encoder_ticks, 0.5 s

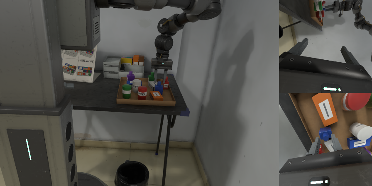R joints 87 70 -118 113 -62 -12 132, 375 -464 807, 0 0 -100, 2 100 0, 37. L joints 9 28 -122 118 46 0 -114, 81 -57 826, 30 -95 -9, -30 -18 94, 110. Torso joints 744. Base. Camera -674 -302 1193, 91 -5 -41, -2 -100 6
3033,2839,710,3334,1347,1906,3549,37,2146,2371,662,3392,2569,2051,749,110,744,0,0,2048

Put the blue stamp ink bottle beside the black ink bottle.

3013,2832,710,3324,1363,1895,3544,30,2147,2371,662,3392,2569,2051,749,110,744,0,0,2048
